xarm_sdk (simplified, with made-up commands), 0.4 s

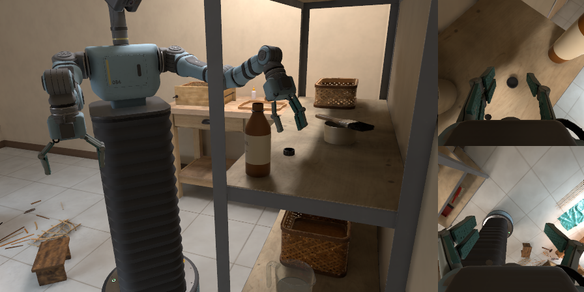R 553 -212 1126, 0 0 -100, 0 -100 0, 120. L 652 390 1190, 57 -2 -82, -5 -100 -1, 62. Camera 1443 -146 1454, -88 34 -33, 37 93 -4
right.set_servo_cartesian([552.8, -211.6, 1126.2, 180.0, 0.1, 0.0])
right.set_gripper_position(850)
left.set_servo_cartesian([651.6, 389.9, 1189.9, -179.0, -34.7, -3.5])
left.set_gripper_position(438)

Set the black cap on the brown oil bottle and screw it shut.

left.set_servo_cartesian([644.2, 392.4, 1174.4, -179.3, -31.7, -2.4])
